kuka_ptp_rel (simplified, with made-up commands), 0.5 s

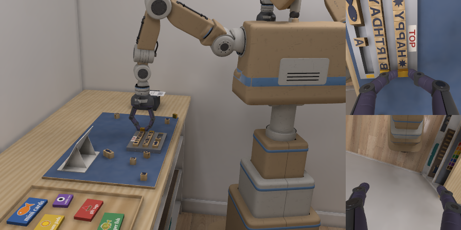R joints 149 -13 -119 77 -59 65 92, 346 -12 351, 0 0 -100, 0 100 0, 126, tips 0 -74 146, 0 74 147. L joints 16 126 -91 119 -13 6 -18, 32 593 51, 0 0 -100, 28 96 0, 15, tips 0 16 146, 0 -16 146. Torso joints 493. Base. Camera -1377 659 629, 93 -13 -35, -13 -99 2

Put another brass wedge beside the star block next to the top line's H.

L: PTP_REL {A1 0.12, A2 -1.86, A3 -0.54, A4 -0.94, A5 0.39, A6 -0.95, A7 -0.01}
L: GRIP(0.4)
